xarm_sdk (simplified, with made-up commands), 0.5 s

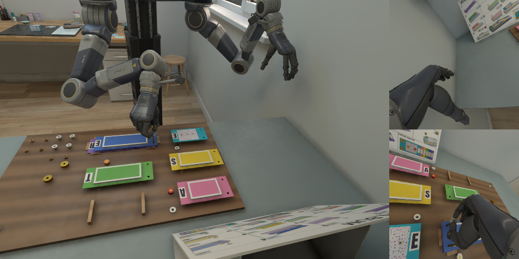R 483 -156 864, 10 9 -99, 71 -71 0, 3, tips 18 33 106, 18 59 108, 6 43 68, -10 41 61, -21 40 55. L 495 337 1032, 4 1 -100, -99 -10 -4, 96, tips 15 12 123, 21 -106 124, 4 -106 125, -13 -107 122, -28 -104 102. Base. Camera 1000 -305 1311, -67 41 -62, 47 88 8
right.set_servo_cartesian([483.2, -155.6, 864.4, 179.8, -7.8, 45.0])
right.set_gripper_position(26)
right.move_thumb(17.7, 33.1, 106.4)
right.move_index(18.2, 58.7, 108.2)
right.move_middle(6.4, 43.4, 68.3)
right.move_ring(-9.7, 41.4, 61.0)
right.move_little(-21.3, 40.3, 55.4)
left.set_servo_cartesian([495.0, 337.1, 1032.4, -177.8, 0.3, -84.0])
left.set_gripper_position(850)
left.move_thumb(15.1, 12.0, 123.1)
left.move_index(21.1, -105.7, 124.2)
left.move_middle(4.0, -106.2, 125.3)
left.move_ring(-12.5, -106.9, 121.6)
left.move_little(-28.1, -104.4, 102.2)
base.move(0.0, 0.0, 0.0)

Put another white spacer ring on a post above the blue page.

right.set_servo_cartesian([482.5, -155.0, 854.5, 179.8, -7.7, 45.0])
right.set_gripper_position(4)
right.move_thumb(17.6, 35.0, 105.4)
right.move_index(18.3, 56.0, 106.9)
right.move_middle(6.3, 43.4, 68.3)
right.move_ring(-9.8, 41.3, 61.2)
right.move_little(-20.5, 40.0, 55.9)
left.set_servo_cartesian([495.2, 337.1, 1032.3, -177.8, 0.3, -84.0])
left.move_thumb(15.0, 12.0, 123.1)
base.move(0.1, 0.2, 0.0)
